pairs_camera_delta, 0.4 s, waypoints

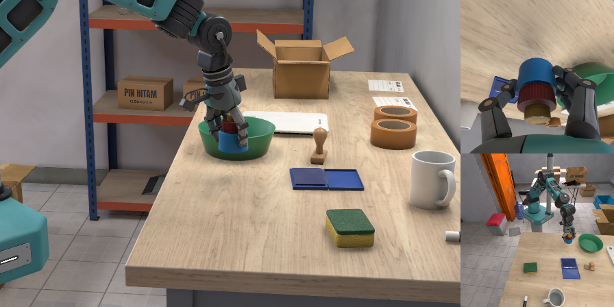R 5 -36 1570, 21 87 45, -55 -27 79, 55, tips 0 -36 121, 19 29 123, 0 34 123, -19 29 123. Camera 554, 1 -95 -32

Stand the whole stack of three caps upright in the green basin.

position x=+8 y=-57 z=+146 grip=-14 thumb thumb_x=+0 thumb_y=+16 thumb_z=-2 index index_x=+0 index_y=-7 index_z=-1 middle middle_x=+0 middle_y=-13 middle_z=-2 ring ring_x=+0 ring_y=-8 ring_z=-1
